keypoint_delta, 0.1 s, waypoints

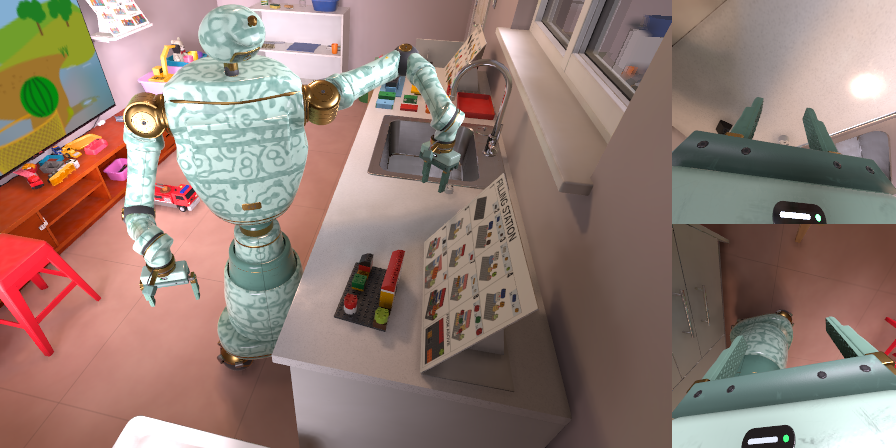R -443 861 694, 0 100 0, -98 0 -22, 110. L 311 657 985, -1 100 -1, -61 0 80, 57. Base. Camera 1196, 1 64 77, 100 -1 0

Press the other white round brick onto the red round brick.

R500500500 L568508582487500486516501516 B500500500
